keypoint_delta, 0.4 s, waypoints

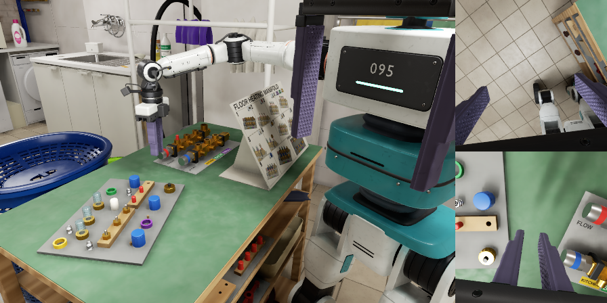R -230 425 966, 0 100 0, 31 0 95, 22. L 125 121 288, 0 100 0, -55 0 83, 128. Base. Camera 1328, 0 41 91, 100 -1 0

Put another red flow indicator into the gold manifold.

R474524364512501497490501501 L500500500500500500500500500 B500500500
